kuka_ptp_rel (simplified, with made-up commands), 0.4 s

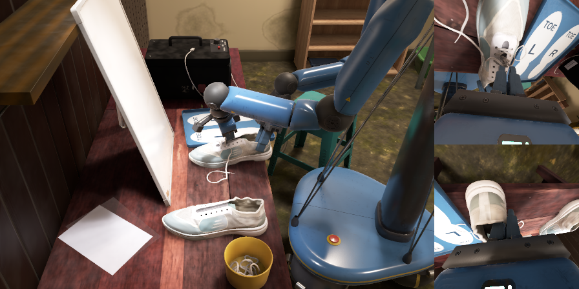R joints -39 -5 95 10 -64 3, 384 72 57, 24 38 -89, -58 79 18, 9. L joints -4 10 84 28 -96 -142, 484 86 99, -6 -46 -88, 55 -76 36, 9. Torso joints 497. Base. Camera 239 1090 825, 22 -77 -60, -96 -28 1

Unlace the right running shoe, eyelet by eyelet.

R: PTP_REL {A1 0.06, A2 0.05, A3 -0.09, A4 0.06, A5 -0.01, A6 -0.07}
R: GRIP(0.0)
L: PTP_REL {A1 1.06, A2 -4.93, A3 5.04, A4 -0.01, A5 -0.63, A6 -0.87}
L: GRIP(9.7)
